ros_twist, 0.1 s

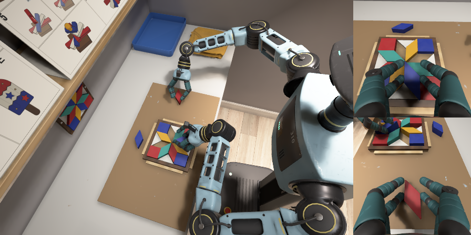R 516 -255 904, 7 71 -71, 100 -10 0, 29, tips 19 -23 131, 19 23 131, -19 24 132, -19 -24 132. L 459 -28 924, 71 -7 -70, -10 -100 0, 31, tips 19 24 131, 19 -23 131, -19 -24 131, -19 23 131. Base. Camera 369 333 1743, 13 -48 -87, -98 -20 -4

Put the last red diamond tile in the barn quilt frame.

right_twist: {linear: {x: 0.000, y: 0.000, z: 0.000}, angular: {x: 0.00, y: 0.00, z: 0.00}}
right_gripper: {position: 0.029}
right_thumb: {thumb_x: 0.000, thumb_y: 0.000, thumb_z: 0.000}
right_index: {index_x: 0.000, index_y: 0.000, index_z: 0.000}
right_middle: {middle_x: 0.000, middle_y: 0.000, middle_z: 0.000}
right_ring: {ring_x: 0.000, ring_y: 0.000, ring_z: 0.000}
left_twist: {linear: {x: 0.000, y: 0.000, z: 0.000}, angular: {x: 0.00, y: 0.00, z: 0.00}}
left_gripper: {position: 0.042}
left_thumb: {thumb_x: 0.000, thumb_y: 0.000, thumb_z: 0.000}
left_index: {index_x: 0.000, index_y: 0.000, index_z: 0.000}
left_middle: {middle_x: 0.000, middle_y: -0.013, middle_z: 0.001}
left_ring: {ring_x: 0.000, ring_y: 0.011, ring_z: -0.001}
cmd_vel: {linear: {x: 0.000, y: 0.000}, angular: {z: 0.00}}
